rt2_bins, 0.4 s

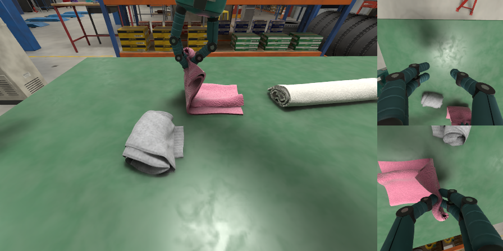R 534 1 924, 6 21 -98, 1 98 21, 0, tips 0 -13 145, 12 4 146, -12 2 147. L 410 327 980, 0 -3 -100, 100 -3 0, 40, tips 0 29 145, 12 -28 146, -12 -29 146. Base. Head 0 43. Camera 191 0 1038, 73 0 -68, 0 -100 0

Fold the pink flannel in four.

0 128 120 133 134 128 127 255 128 128 128 128 128 128 128 128 128 128 128 128 128 128 128 173 128 128 128 128 128 128 128 128 128 128 128 128 128 128
